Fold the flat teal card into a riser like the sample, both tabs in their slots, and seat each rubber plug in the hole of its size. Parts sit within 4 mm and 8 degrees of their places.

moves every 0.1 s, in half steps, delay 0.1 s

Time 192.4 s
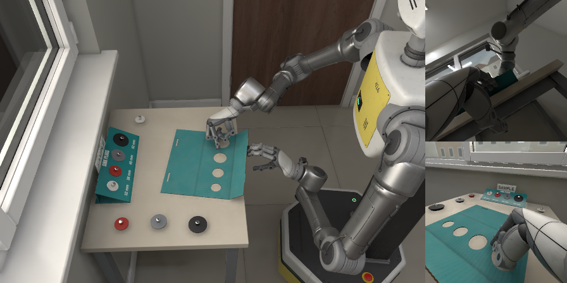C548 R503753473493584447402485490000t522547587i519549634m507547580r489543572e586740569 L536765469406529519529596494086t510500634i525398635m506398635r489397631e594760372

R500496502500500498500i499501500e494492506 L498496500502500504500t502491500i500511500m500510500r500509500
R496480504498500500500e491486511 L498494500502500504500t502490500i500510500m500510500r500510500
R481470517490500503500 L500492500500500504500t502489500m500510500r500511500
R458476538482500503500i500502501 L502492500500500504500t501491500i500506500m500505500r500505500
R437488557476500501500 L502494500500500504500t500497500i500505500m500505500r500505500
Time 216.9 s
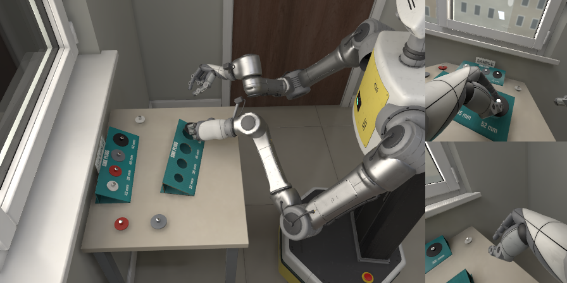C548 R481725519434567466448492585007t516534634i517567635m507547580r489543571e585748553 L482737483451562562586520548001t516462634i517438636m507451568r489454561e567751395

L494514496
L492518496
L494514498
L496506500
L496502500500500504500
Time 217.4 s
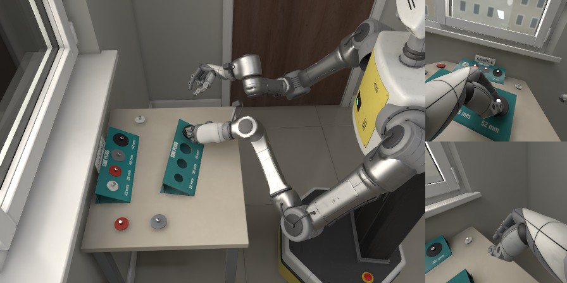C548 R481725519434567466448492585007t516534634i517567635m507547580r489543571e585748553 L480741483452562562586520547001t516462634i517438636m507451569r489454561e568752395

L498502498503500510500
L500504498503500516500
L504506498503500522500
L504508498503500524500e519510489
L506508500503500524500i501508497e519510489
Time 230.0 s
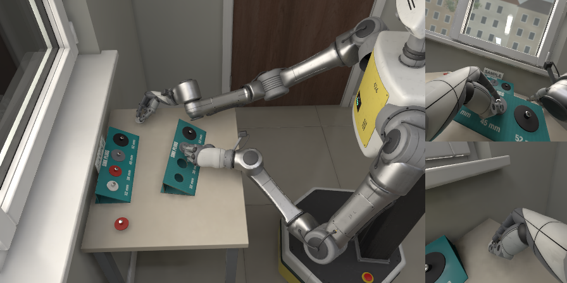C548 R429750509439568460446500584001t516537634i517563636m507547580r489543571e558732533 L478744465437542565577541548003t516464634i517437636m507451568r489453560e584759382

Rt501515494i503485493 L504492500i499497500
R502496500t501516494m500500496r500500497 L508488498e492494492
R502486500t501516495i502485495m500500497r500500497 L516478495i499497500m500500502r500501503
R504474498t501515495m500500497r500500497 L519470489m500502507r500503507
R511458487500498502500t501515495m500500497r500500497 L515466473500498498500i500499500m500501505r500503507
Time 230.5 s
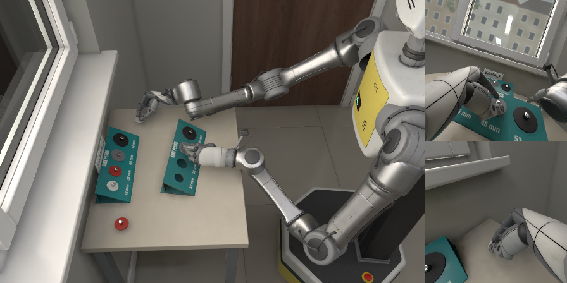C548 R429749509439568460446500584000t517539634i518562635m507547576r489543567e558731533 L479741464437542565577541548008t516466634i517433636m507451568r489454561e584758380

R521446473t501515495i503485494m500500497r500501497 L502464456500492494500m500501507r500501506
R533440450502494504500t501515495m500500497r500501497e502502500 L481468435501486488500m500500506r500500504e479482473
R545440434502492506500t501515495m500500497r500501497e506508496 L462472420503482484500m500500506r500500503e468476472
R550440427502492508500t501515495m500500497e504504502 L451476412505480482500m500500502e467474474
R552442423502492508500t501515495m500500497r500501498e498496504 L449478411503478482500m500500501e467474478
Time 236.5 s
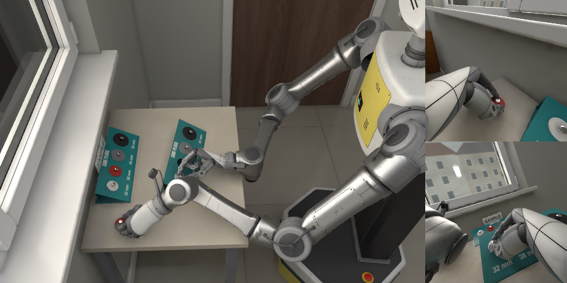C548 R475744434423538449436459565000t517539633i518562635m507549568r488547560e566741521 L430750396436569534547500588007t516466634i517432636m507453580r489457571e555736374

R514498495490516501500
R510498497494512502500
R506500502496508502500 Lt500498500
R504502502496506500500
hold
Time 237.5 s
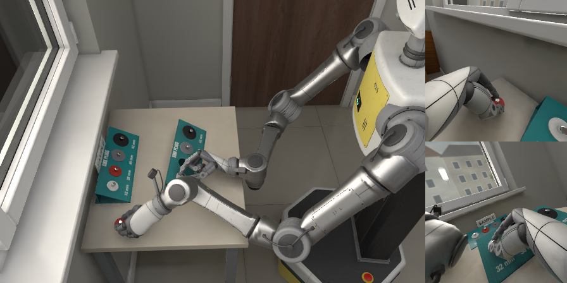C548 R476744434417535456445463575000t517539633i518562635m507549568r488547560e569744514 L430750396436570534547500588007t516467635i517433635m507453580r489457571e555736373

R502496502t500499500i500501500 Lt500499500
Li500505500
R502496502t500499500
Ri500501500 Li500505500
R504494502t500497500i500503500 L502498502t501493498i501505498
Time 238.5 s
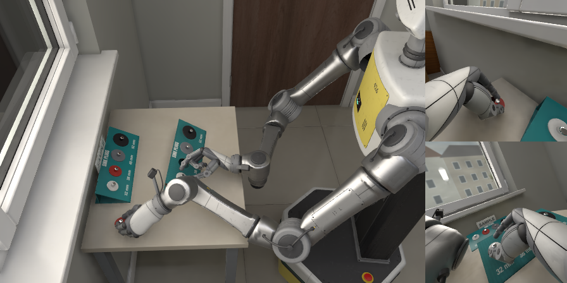C548 R480740436417535456445463575014t515530634i517572636m507548575r489543568e569744517 L430748396437570534547500588006t516468635i518438635m507453575r489457568e555736373

R518468567499502490500m500500502r500500503e509506552 L528436529500504504500t501489497m500500497r500500497
R509474594499504486500m500500502e512504567 L546430546498506506500t501490497m500500497r500499497e504500494
R502478608497506484500m500500502e512502575 L557430559498506508500t501488497i501508497m500500497r500499497e508506498
R498480614497506484500m499500502e512498577 L566434567500508508500t501491498i501507498m500500497r500499497
R496480614499506482500e512494575 L568442570500508508500t500493498i501506498m500500497
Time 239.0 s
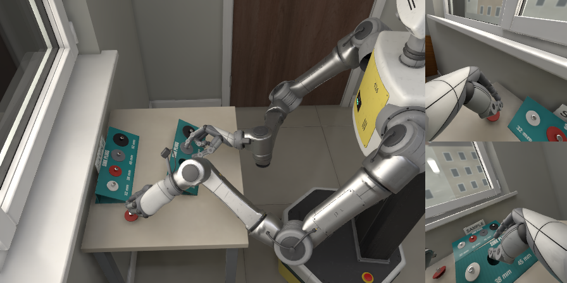C548 R481734456420543458443470577014t515530634i516572636m507548578r489543571e572745530 L439733405434567536550503587000t517458632i518444633m507453571r489456563e556737372

R496480610499506484500m500500502e512492571 L572462572500508508500t499506502i499493503m499500510r500501509
R498486572499504490500e506492546 L551484551500506506500t500503502i499496503
R502494530m500500501 Lt500500502i499499502
L502498502t500496501i500505500
R500498498500502500500 Lt501495500i501505499
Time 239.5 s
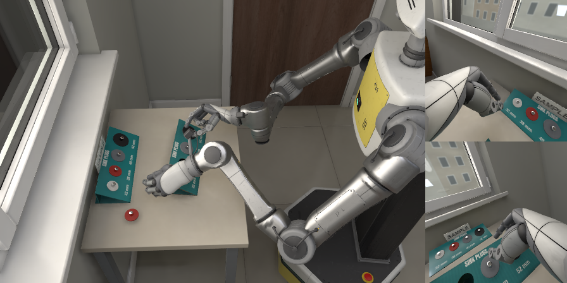C548 R481731474424550459443476579014t515530634i516572636m507548580r489543571e574744544 L451727417433563539553505584000t517459635i517441636m506453580r489456571e560741374

Lt501496499i501505499
R502498500 Lt501490496i502511496m500500498r500500498
R502498502 Lt501493498i501508498m500500496r500500497
Lt500495499i500505499r500500497
Lm500500497r500500497
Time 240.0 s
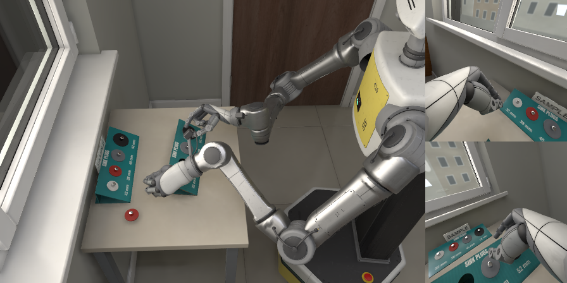C548 R481731474423550460443476579014t515530634i516572636m507548580r489543571e574744544 L451727417433563539554505584000t517456634i518444636m506453578r489456569e560741374

Lt501496498m501500497r500500497
Lt501496498i501502499r500499498
Lt501496499m500500501r500500501
Lr500500502
Lt501496499i500499500m500500503r500500502
Lt501496499i500498501r500500502
Lm500500502r500500502
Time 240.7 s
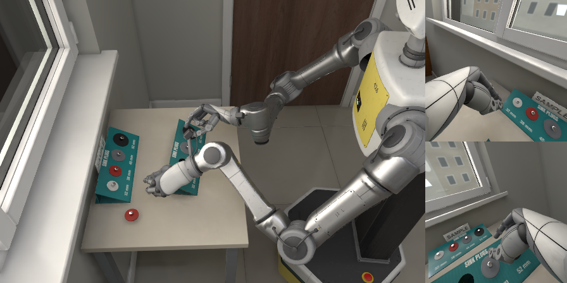C548 R481731474423550460443476579014t515530634i516572636m507548580r489543571e574744544 L451727417433563539554505584000t517458635i519446635m507453577r489456568e560741374

Li500499500m500500502r500500502
Lt501494498i500504499m499500500r500501500
R503496514500500498500 L502504492500500498500t501496498i500502499r500501500
R502492534500502494500 L499514480500498496500t500503499i499494500m500500501r500500501
R499488564499504490500e506490542 L498528462498498492500t498510500i498488500
R499484592497504486500e509482562 L495540446497496490500t498510500i498488500
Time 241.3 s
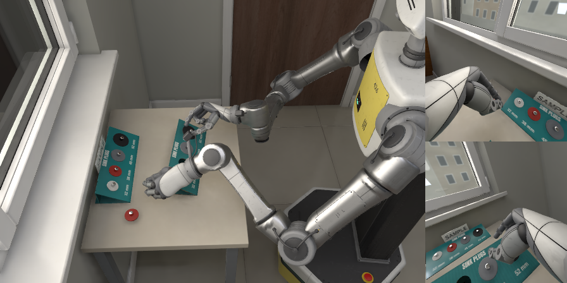C548 R481731477424552460443477579014t515530634i516572636m507547580r489543571e575744546 L450728415434564539553504584000t517457634i518443636m506453578r489457570e560741373

R498482610497506484500e514476573 L492548434497496488500m500500501r500500501
R498480616499506482500e516474571 L492550432497496486500
R498480614499506482500e516470569 L495544440497498488500
R498480614499506482500e516468567 L498532456498498492500
R499482596499506484500e513470555 L501514476498498496500t500499500
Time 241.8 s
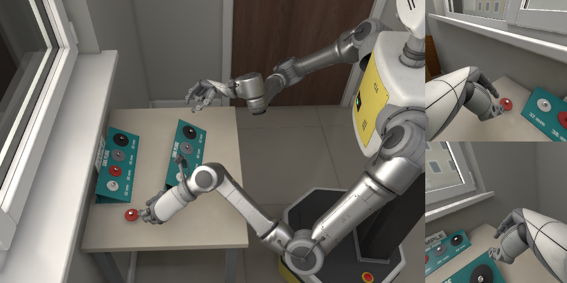C548 R480727506431562462444488582014t515530634i516572636m507547580r489543571e580737567 L448742398440572536551500586009t516467634i517432636m507453580r489456571e564741365

R500486570499504488500e508476540
R502492538 L502498500
R501496516
hold
L502498500
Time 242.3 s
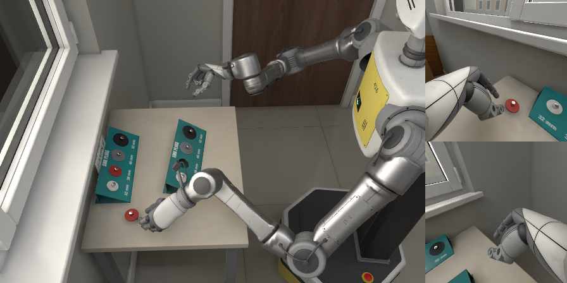C548 R480725519435566463445492583014t515530634i516572636m507547580r489543571e581734573 L448743397441573535551500586008t516466634i517432636m507453580r489456571e565741364

hold
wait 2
L504496500
hold
L504496498
hold
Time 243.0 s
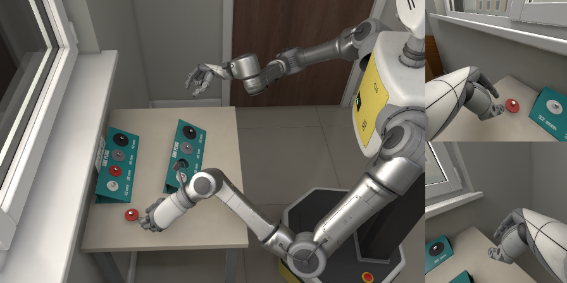C548 R479725519435567464446492583014t515530634i516572636m507547580r489543571e581734572 L449743396441573534551500586008t516466634i517432636m507453580r489456571e565741364

hold
L488504509
L471512518
L453520527
L447524529
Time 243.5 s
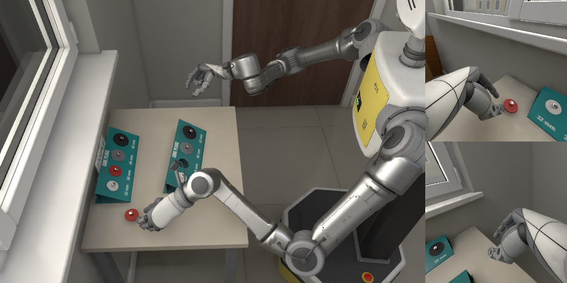C548 R479725519435567464446492584014t515530634i516572636m507547580r489543571e581734572 L446744398441573535551500586008t516466634i517432636m507453580r489456571e563740366

L457522522e470484530
L477518513500500500500
L492510504
L500506502
L500502500
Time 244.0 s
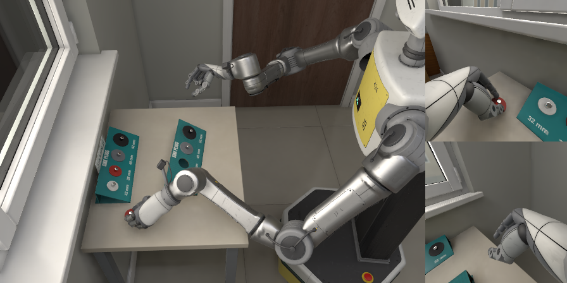C548 R479725519435567464446492583014t515530634i516572636m507547580r489543571e581733572 L437750403442573535551500586008t516466634i517432636m507453580r489456571e557738372

R502498500
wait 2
Lt500500501
Li500501500
Lt500496500i500504500
L500498502t501494500
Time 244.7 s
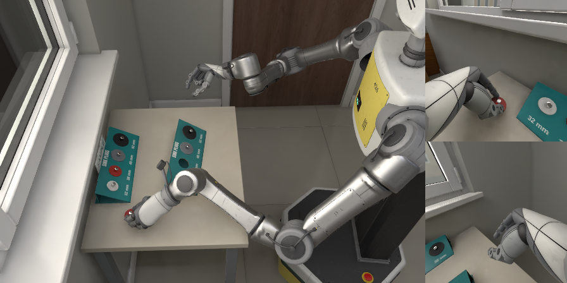C548 R479725519435566464446492583014t515530634i516572636m507547580r489543571e581733572 L437750403441573535551500586007t516466635i517432636m507453580r489456571e557738372

Li501504500
L500498500t501495500i501504500
Lt500499499i500501499
Lt502493497i501507497m500500499r500500499
Lt503488496i502512496m500500496r500500497
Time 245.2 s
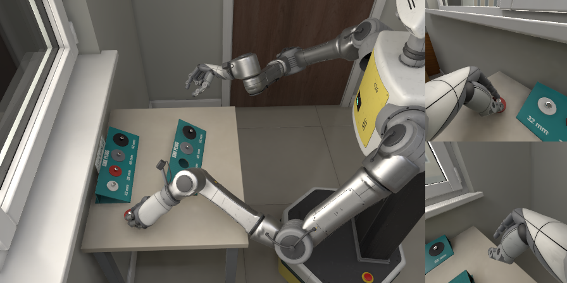C548 R479725519435566464446492583014t515530634i516572636m507547580r489543571e581733572 L436750403441573535551500586001t517462635i517436636m507453580r489456571e557738373

Lt502492498i501507498
L502488500t501493498i501507498m500500497r500500497
L502478500t501493498m500500497r500500497
L502472500t501493498m500500497r500500497
L502474500
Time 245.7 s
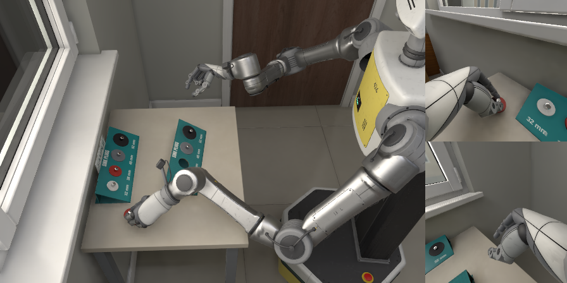C548 R479725519435567464446492583014t515530634i516572636m507547580r489543571e581733572 L436748403441573535551500586000t517461634i518437635m507452576r489456567e557738372

L502482500t501493498m500500497r500499497
hold
Lt501493498m500500497r500499497
hold
L502496502t501493498m500499497r500499498
L508488508
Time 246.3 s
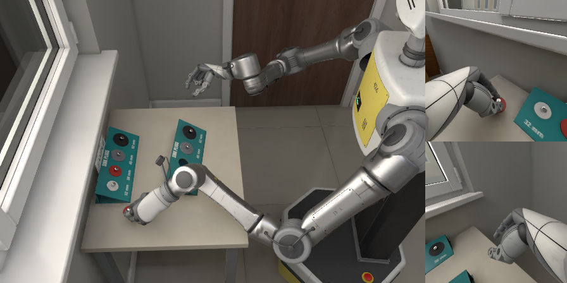C548 R479725519435567464446492583014t515530634i516572636m507547580r489543571e581733572 L436745403441573535551500586000t517461634i518437635m507452571r489455562e556737372

L519476517500502502500
L534458528500504504500
L544442540500506506500e504504498
L548436545500506508500t501491497i501509497r500499500e500502500
L549438549500508508500t501489497i501511497
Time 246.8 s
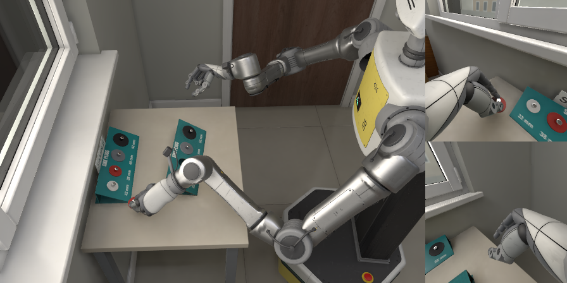C548 R479725519435567464446492583014t515530634i516572636m507547580r489543571e581733572 L442737408440572536553501585000t517461634i518437635m507451569r489454561e557738372

L553448551500508508500t502488496i502512496
L557462555500508508500t502486495i502514495m500500499r500500499
L563482561500508508500t502484494i502516494
L566494565499510510500t502484494i502516494e525524513
L568500565499510510500t502484494e527526511
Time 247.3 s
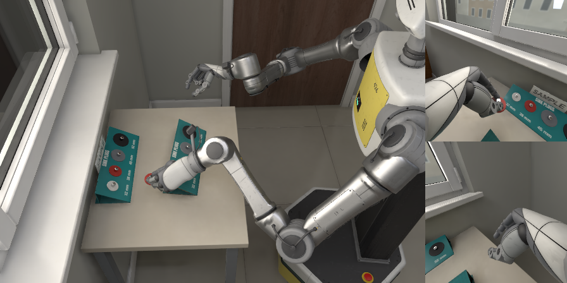C548 R479725519435567464446492583014t515530634i516572636m507547580r489543571e581733572 L457726423437567540558506581000t517460634i517437635m507451568r489454560e561743375

L568504565501510510500t502484495e529528514
L568510565501510510500e531532518
L565516563501510510500e535530518
L563522561501510510500e537530516
L559528557500508508500t502484494e537528516
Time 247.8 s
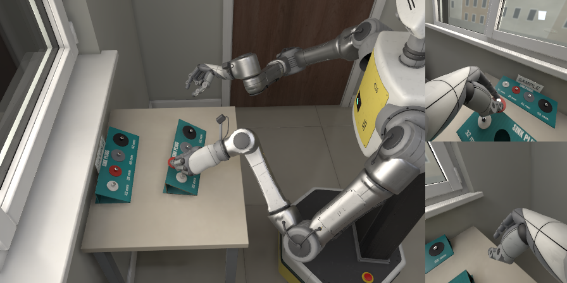C548 R479725519435566464446492583014t515530634i516572636m507547580r489543571e581734572 L472728438435562545563511577000t517460634i517437635m507451568r489454560e568749379

L542534544500506506500
L522536529500506504500
L505532514t502486495i503515495
L496522504t501491497i501510497
Lt501494498i501507498
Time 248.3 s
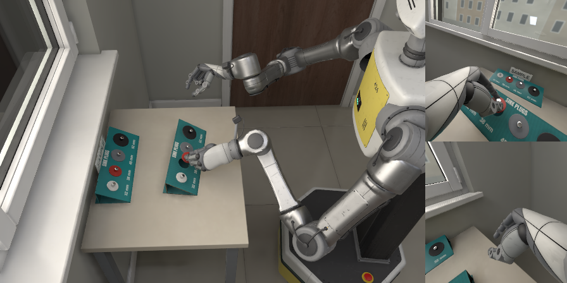C548 R479725519435566464446492583014t515530634i516572636m507547580r489543571e581733572 L481736448434558548567515573000t517460634i517437635m507451568r489454560e575754381

L500502498r500500501
Lm500500501
hold
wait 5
L496506498500500502500
L492514496
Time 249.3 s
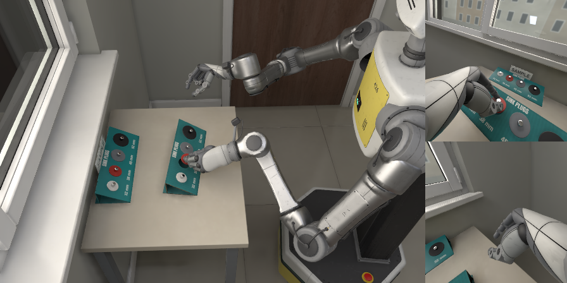C548 R479725519435566464446492583014t515530634i516572636m507547580r489543571e581733572 L480738448435558548567515573000t517461634i517437636m507451568r489454561e576754381

L490518497
L492512498502498502500
L496506500e496498498
L498502500500500504500
L498502500501500510500
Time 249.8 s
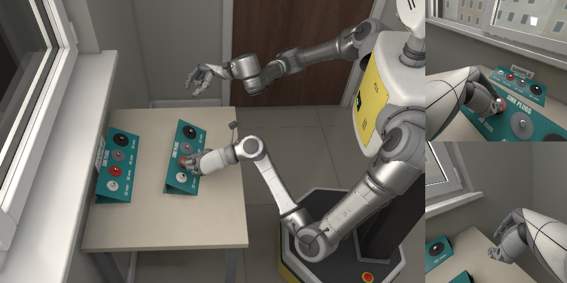C548 R479725519435567464446492584014t515530634i516572636m507547580r489543571e581734572 L478741448433557548566515574000t517461634i517437636m507451568r489454561e576755381

L500504500501500518500
L502506500503500522500
L504510498503500524500t501492498i501508497
L506512498503500524500
L506512498501500522500t501490497i501510497
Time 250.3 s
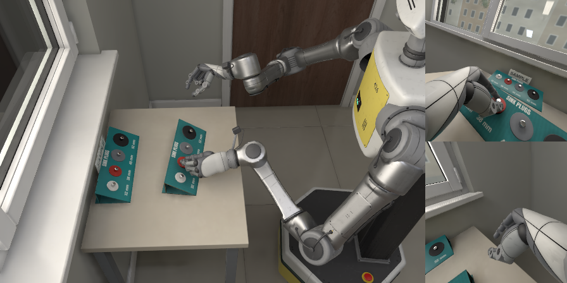C548 R479725519435566464446492583014t515530634i516572636m507547580r489543571e581734572 L477742448426547548563523574000t517461634i517437635m507451568r489454561e581756379

L504510500501502518500t502488496i502511496m500500499
L502506500501502512500t501490497i501510497r500500499
L502504500t501492498i501508498
L502504498t501493498i501507498
Lt501492498i502510497
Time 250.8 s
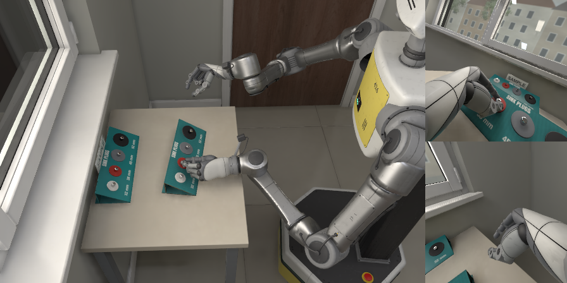C548 R479725519435566464446492583014t515530634i516572636m507547580r489543571e581734572 L477744448421536549560531574000t517460634i517437636m507451568r489454560e584758377

Lt501491497i502512496
Lt501489496i502514495
Lt501487495i502515494
Lt501490497i502512496
L502498498t501496499i501504499e494496498
Lt500501500i500499500e494496496
